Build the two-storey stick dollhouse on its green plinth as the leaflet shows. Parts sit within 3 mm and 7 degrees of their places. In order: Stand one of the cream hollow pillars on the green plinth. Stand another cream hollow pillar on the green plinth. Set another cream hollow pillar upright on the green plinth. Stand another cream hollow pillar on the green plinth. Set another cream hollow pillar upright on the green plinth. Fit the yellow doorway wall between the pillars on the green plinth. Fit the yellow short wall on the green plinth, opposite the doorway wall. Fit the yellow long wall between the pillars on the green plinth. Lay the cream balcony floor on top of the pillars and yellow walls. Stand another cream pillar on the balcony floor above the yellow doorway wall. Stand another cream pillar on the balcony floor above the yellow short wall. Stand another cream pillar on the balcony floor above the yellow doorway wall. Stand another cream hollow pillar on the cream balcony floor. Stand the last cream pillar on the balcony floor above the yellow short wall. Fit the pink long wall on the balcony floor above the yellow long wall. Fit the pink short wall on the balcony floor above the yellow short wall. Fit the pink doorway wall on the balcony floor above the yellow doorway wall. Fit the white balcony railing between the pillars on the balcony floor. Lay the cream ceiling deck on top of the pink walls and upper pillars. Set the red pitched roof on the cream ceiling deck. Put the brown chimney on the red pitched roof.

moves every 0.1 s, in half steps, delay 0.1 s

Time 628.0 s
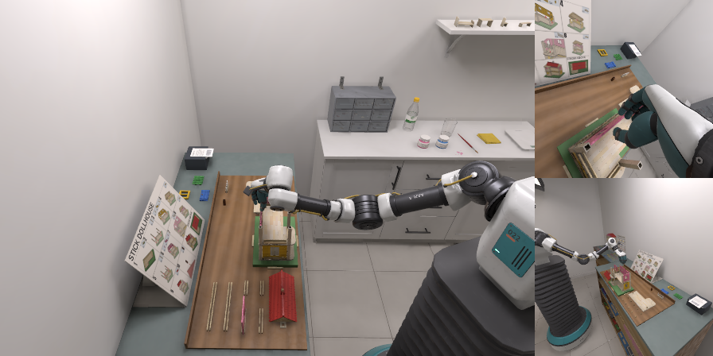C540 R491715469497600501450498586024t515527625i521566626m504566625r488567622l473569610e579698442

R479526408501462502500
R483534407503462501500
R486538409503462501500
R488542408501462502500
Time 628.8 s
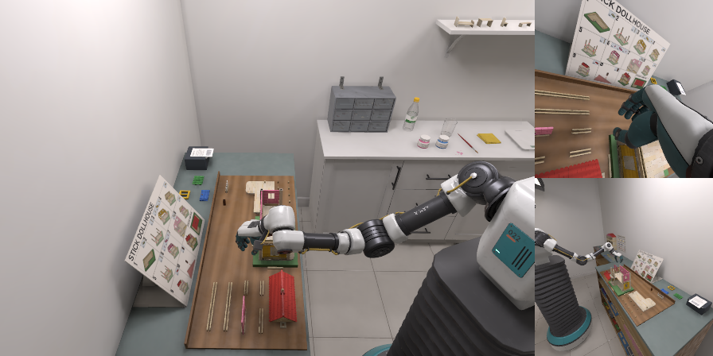C540 R482732428496600502411496544024t515527625i521566626m504566625r488567622l473569610e584707420

R494542403501462502500
R494542403499462503500
R495542405499464503500
R497538418499468503500
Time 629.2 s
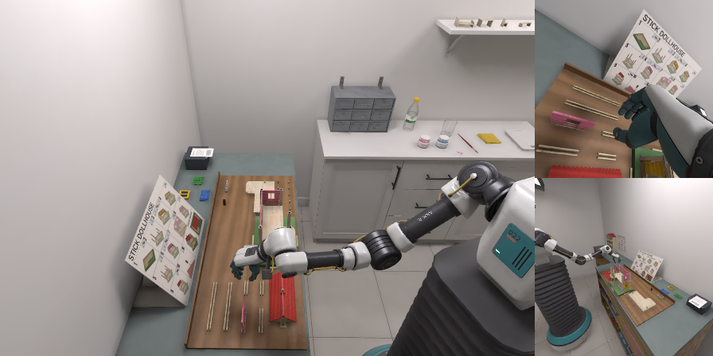C540 R480740410495600501403495522024t515527625i521566626m504566625r488567622l473569610e585707413

R499532432501474502500
R501526455501484502500
R502518475501492502500
R503510492499496503500
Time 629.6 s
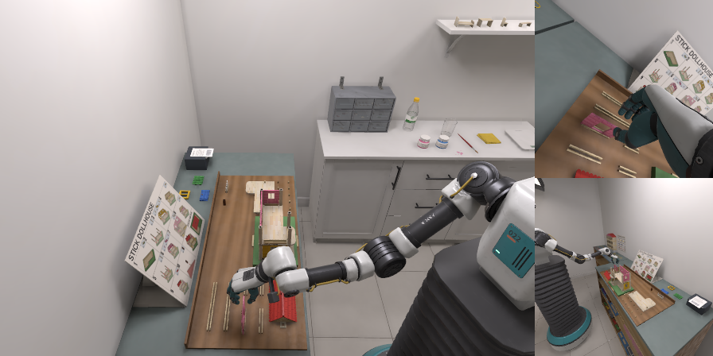C540 R479748396494600501400494504024t515527625i521566626m504566625r488567622l473569610e586706406

hold
hold
hold
hold
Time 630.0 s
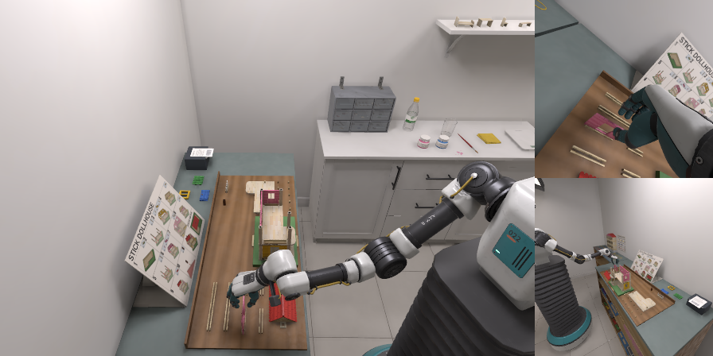C540 R479750395493600500400493502024t515527625i521566626m504566625r488567622l473569610e586707406

hold
hold
R500496500
hold
R502496499
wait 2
R504518498
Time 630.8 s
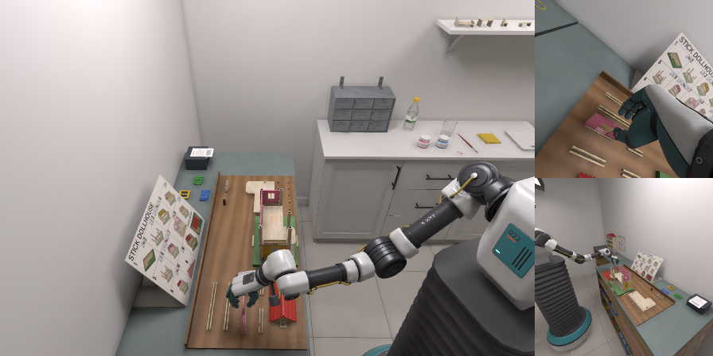C540 R479750395493600500400493502024t515527625i521566626m504566625r488567622l473569610e586706406

R505536497
R506540499
R504528498500500500500
R504514498
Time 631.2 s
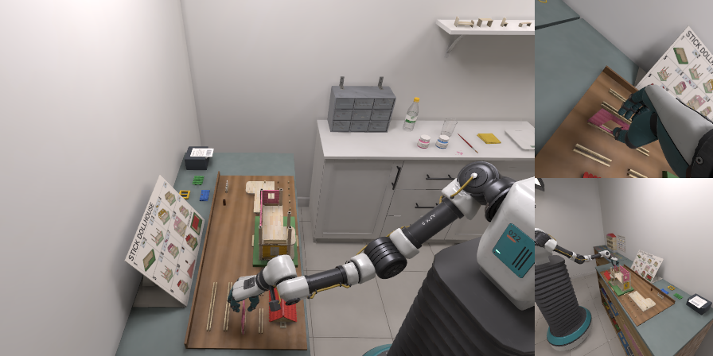C540 R479757395493600500400493502024t515527625i521566626m504566625r488567622l473569610e586707406

hold
hold
Rt500504500i501498500m500498500
Rt500509498i501496499m500496498
Rt501509498i501496499m500496498
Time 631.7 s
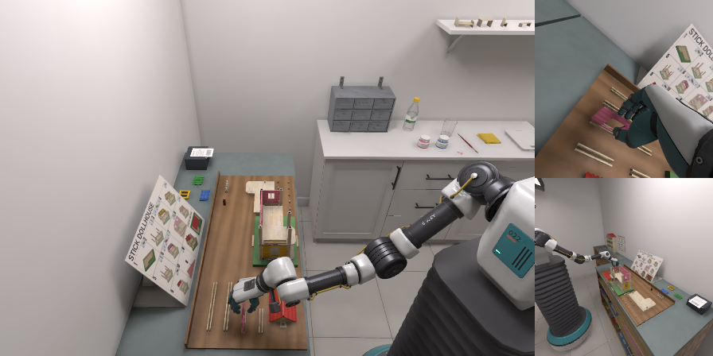C540 R479758395493600500400493502020t515529624i521565626m504565625r488567622l473569610e586707406

Rt501509498i501496499m500496499
Rt501508498i500496499m500496498
Rt501508498i500496499m500496498
Rt501507498i499496499m500496498
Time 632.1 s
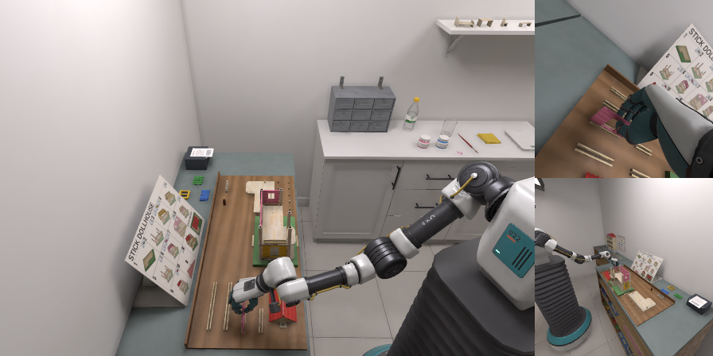C540 R479758395493600500400493502002t517542622i522559624m504559622r488567622l473569610e586707406

Rt501507497i500496498m500496498
Rt501509496
Rt501509496
Rt500509496
Ri499496499
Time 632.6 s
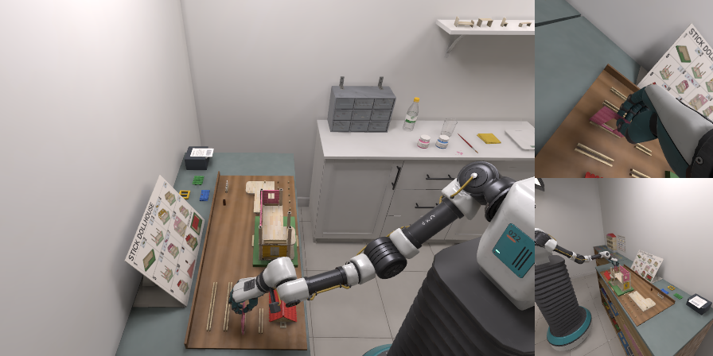C540 R479758395493600500400493502000t517543621i522558623m504558622r488567622l473569610e586707406

R502494499
R502482499t500507497
R503468501
R505452502502496499500
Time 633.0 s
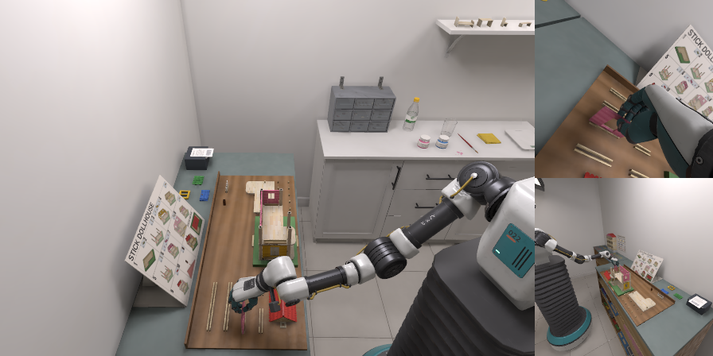C540 R479757395493600500400493502000t516544621i522559624m504559622r488567622l473569610e586707406

R507440506502492499500
R511432510502484499500
R516434515502476499500
R520434519500470500500
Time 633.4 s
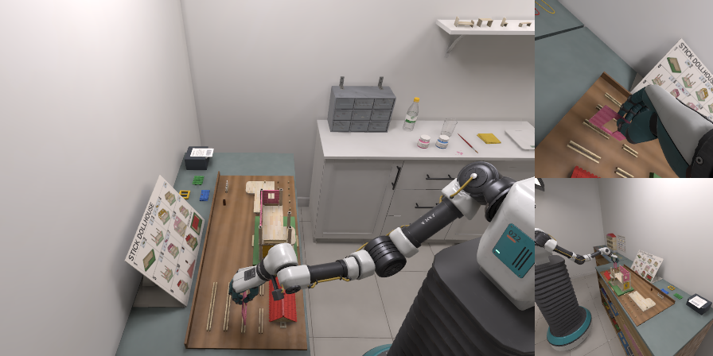C540 R481745397494600501400494493000t516544621i522559624m504558622r488567622l473569610e586707408

R521430521500466500500
R522428523500464500500
R523426525502464499500
R523426525502466499500
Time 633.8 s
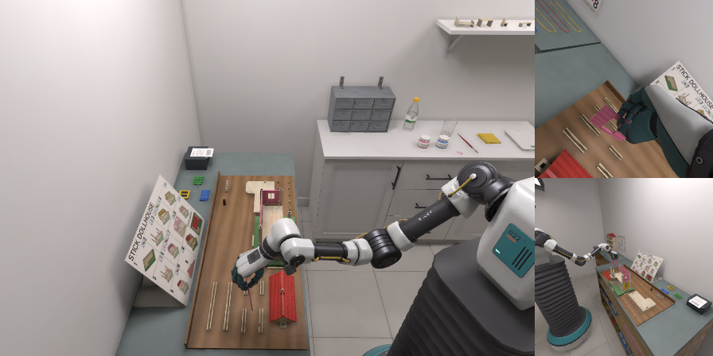C540 R485731402493600500405493469000t516544621i522559624m504558622r488567622l473569610e586709416

R524424524501464502500
R525424526500464500500
R526424527502464499500
R525422526500466500500
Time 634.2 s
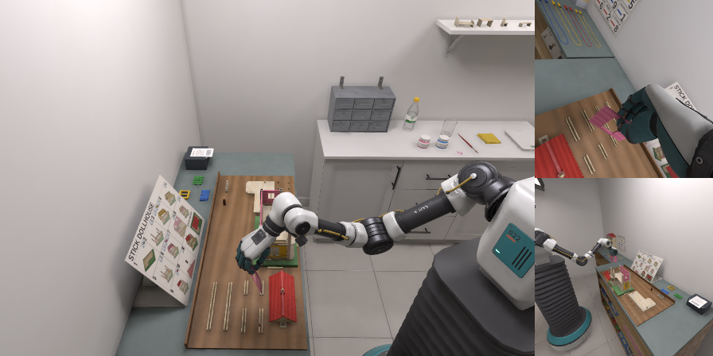C540 R489716407493600499416494446000t516544621i522559624m504558622r488567622l473569610e583706426

R524424524500468500500
R521436521500474500500
R516450515500480500500
R511472506500488500500
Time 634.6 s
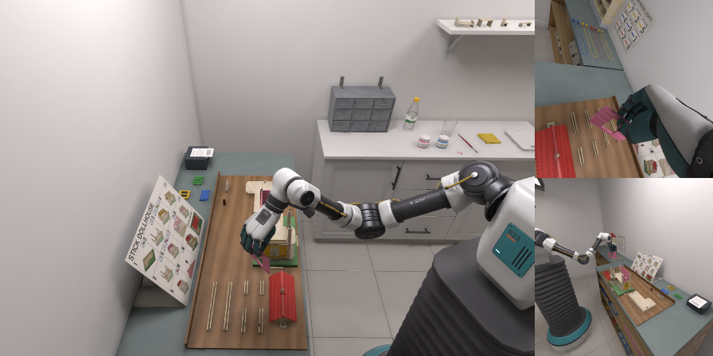C540 R494703412493600498430494429000t516544621i522559624m504558622r488567622l473569610e579699436

hold
hold
hold
hold
B498498502
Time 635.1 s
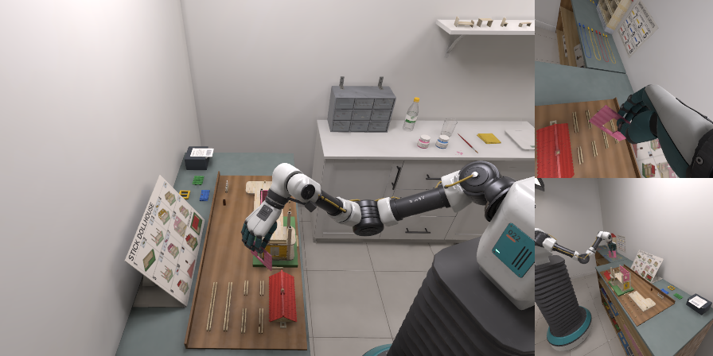C540 R494701412493600498432494427000t516544621i522559624m504558622r488567622l473569610e578698438

B496495504
B494492506
B492490507
B491488509
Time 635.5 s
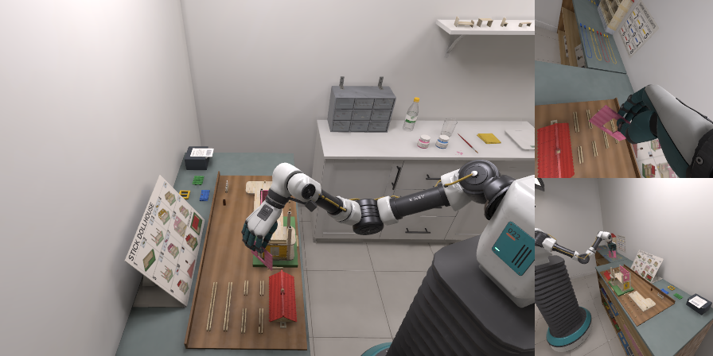C540 R495701413493600498433494426000t516544621i522559624m504558622r488567622l473569610e578698440

B489485512
B487482514
B485480515
B484478516
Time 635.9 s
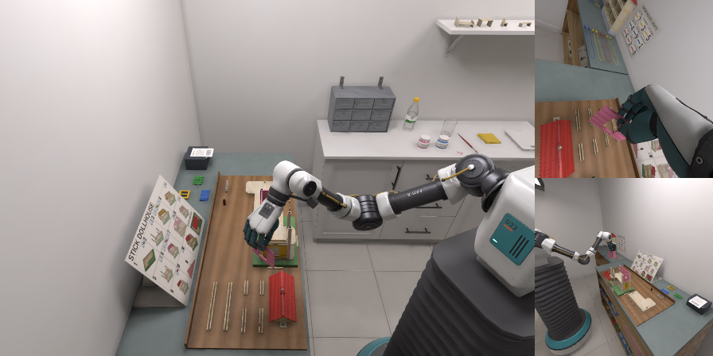C540 R496701415493600498436494423000t516544621i522559624m504558622r488567622l473569610e579698446

B482476518
B481474520
B479472522
B478470523
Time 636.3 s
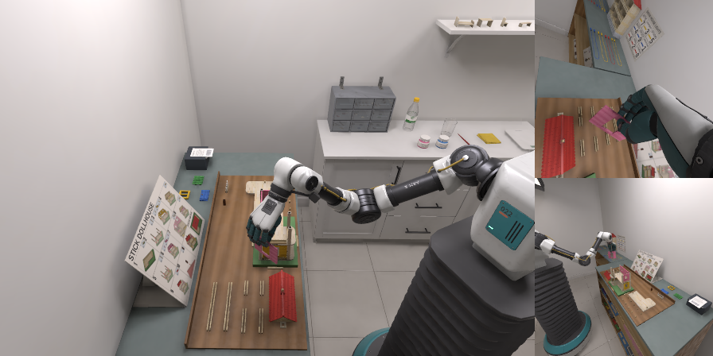C540 R499701419493600497441494420000t516544621i522559624m504558622r488567622l473569610e579698454

R503496501 B477468524
B476466525
B474465526
B474465527
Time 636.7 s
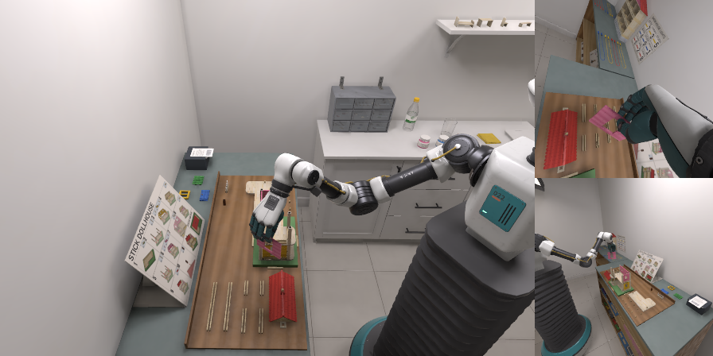C540 R501701423493600497446494416000t516544621i522559624m504558622r488567622l473569610e579698462

B473463528
B473462529
B472460529
B471460530
